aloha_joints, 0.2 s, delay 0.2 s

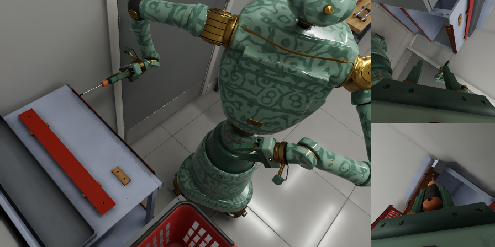R joints -52 76 -42 94 -26 -129 83, 125 -604 907, 87 -49 0, -35 -62 -70, 33. L joints 57 37 -69 126 93 -61 97, 334 -35 1035, -4 -80 -60, 7 -60 80, 50. Torso joints 380. Base. Camera 870 -167 1838, -58 -7 -81, -31 94 14
[1.000, 0.639, -1.207, 2.195, 1.615, -1.062, 1.684, 0.46, -0.903, 1.328, -0.733, 1.643, -0.461, -2.255, 1.445, 0.30, 0.380, 0.000, 0.000, 0.000]

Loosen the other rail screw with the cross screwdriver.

[1.002, 0.639, -1.207, 2.198, 1.615, -1.063, 1.688, 0.46, -0.935, 1.318, -0.678, 1.634, -0.497, -2.224, 2.092, 0.00, 0.379, 0.000, 0.000, 0.001]
